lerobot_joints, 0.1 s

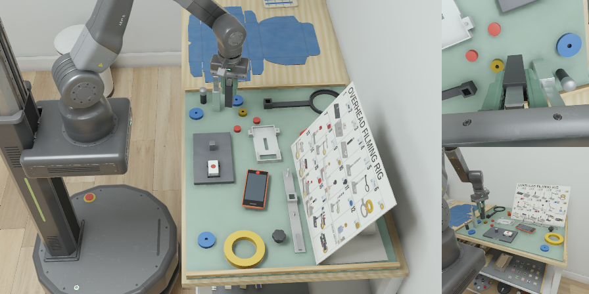R joints -24 40 99 0 41 -53, 484 122 135, 0 0 -100, -97 23 0, 23. Torso joints 483. Base. Camera 411 -1125 1285, 2 66 -75, 100 -4 -1
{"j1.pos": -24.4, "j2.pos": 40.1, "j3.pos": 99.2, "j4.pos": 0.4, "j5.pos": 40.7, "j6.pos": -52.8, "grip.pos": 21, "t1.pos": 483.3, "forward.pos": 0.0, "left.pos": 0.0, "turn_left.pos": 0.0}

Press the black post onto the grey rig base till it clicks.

{"j1.pos": -19.4, "j2.pos": 36.7, "j3.pos": 104.5, "j4.pos": -0.4, "j5.pos": 38.9, "j6.pos": -62.6, "grip.pos": 0, "t1.pos": 483.3, "forward.pos": 0.0, "left.pos": -0.1, "turn_left.pos": 0.0}
